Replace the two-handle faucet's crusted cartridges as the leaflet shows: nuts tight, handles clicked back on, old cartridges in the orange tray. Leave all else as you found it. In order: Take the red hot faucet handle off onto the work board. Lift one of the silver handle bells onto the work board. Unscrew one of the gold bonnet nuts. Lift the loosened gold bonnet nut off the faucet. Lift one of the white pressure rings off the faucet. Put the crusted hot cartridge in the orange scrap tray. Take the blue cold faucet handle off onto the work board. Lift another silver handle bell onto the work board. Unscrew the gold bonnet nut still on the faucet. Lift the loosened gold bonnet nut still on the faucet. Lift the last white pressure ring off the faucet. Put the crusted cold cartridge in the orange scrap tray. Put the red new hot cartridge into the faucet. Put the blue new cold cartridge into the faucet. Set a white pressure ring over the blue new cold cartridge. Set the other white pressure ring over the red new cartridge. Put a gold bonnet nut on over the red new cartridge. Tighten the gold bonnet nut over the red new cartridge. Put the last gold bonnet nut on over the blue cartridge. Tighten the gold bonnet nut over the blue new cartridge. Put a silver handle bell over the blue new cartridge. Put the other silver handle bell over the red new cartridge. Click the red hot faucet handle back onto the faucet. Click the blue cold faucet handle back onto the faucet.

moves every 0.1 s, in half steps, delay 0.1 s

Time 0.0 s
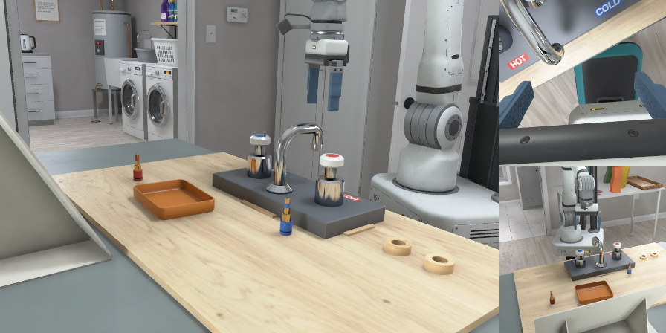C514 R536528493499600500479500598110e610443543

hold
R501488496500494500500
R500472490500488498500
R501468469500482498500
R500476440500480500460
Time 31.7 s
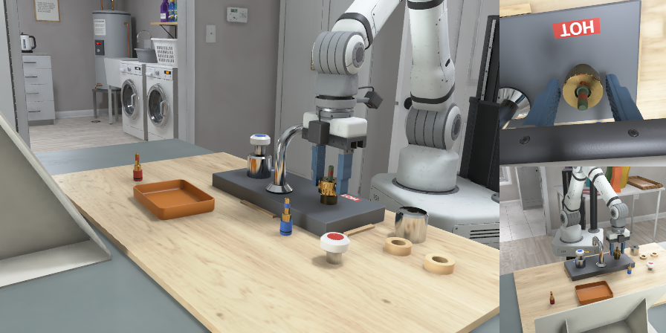C514 R535560452500600501554500416049e587453513

R500500500500608500500
R500498500500612500500
R500498500502612500500
R500500502502612500500
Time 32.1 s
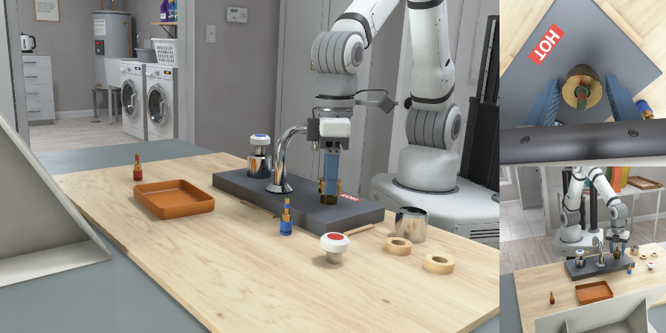C514 R535559452501600500479500402049e587453513

R500500500502612500500
R500500500502612500500
R500500500502612500500
R500500500502612500500
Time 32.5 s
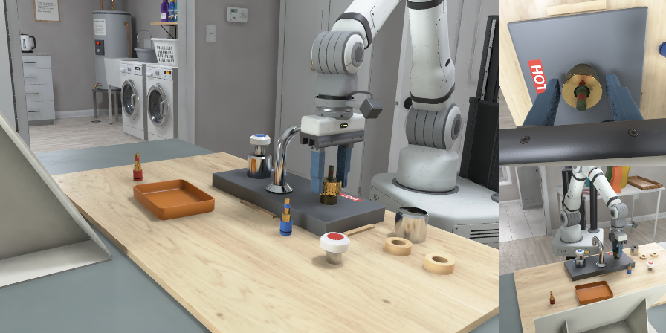C514 R535559452500600500413500450049e587453513

R500498500500612500500
R500500500500612500500
R500500500502612500500
R500500500502612500500
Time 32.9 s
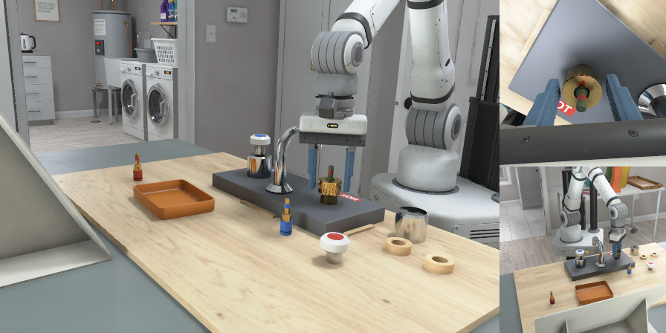C514 R535559452500600500405500530049e587453513

R500500500502612500500
R502500500500612500500
R500500500500612500500
R500498500502614500500
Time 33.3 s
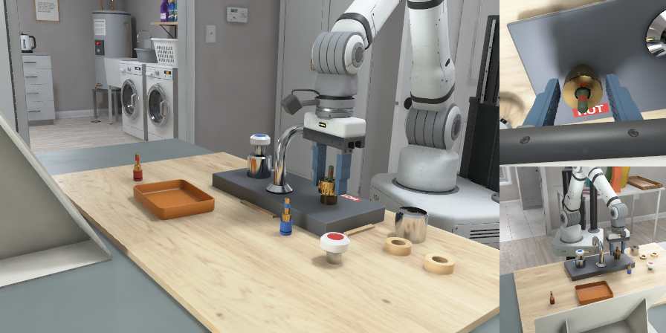C514 R535560452500600500458500591049e587453513

R500498500502614500500
R500500500500612500500
R500500500500612502500
R500500500502612500500
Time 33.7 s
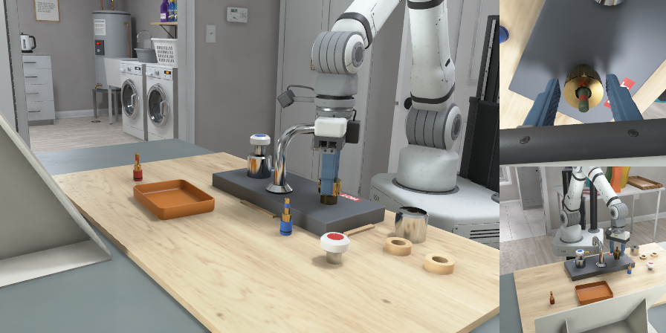C514 R535559452500600500540500592049e587453513

R502500500502612500500
R500500500500612500500
R500500500500612500500
R500500500502612500500
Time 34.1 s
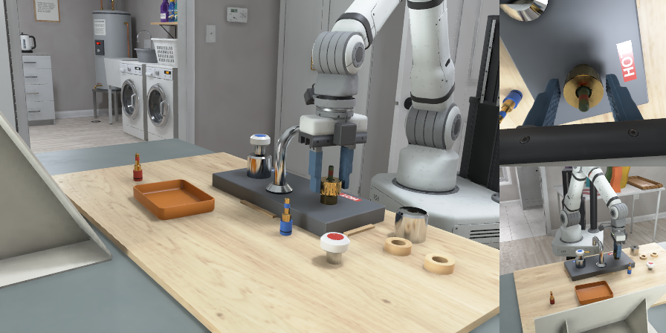C514 R535559452500600500595500533049e587453513

R500500500502612500500
R500498500500604502500
R500498500500566502500
R502500500500524500500
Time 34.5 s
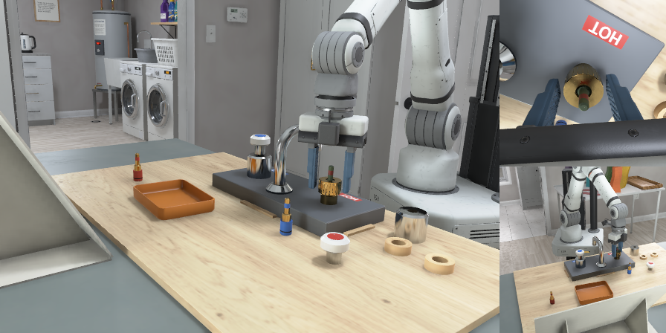C514 R535559452500600500591500457049e587453513

R500500500
R500500502500500500460
R500500500500500500460
R500500500500500500460
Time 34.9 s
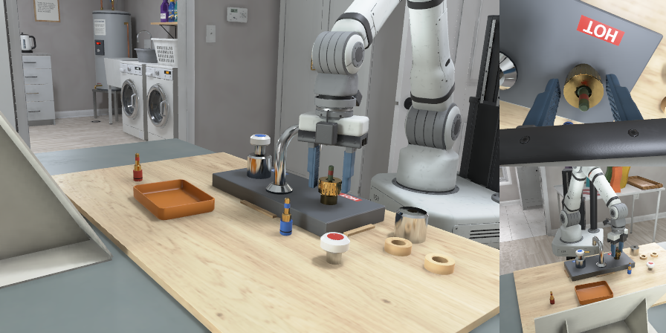C514 R535559452500600500588500453049e587453513

R500500500500500500460
R500500502500500500461
hold
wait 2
R500498502500458500500
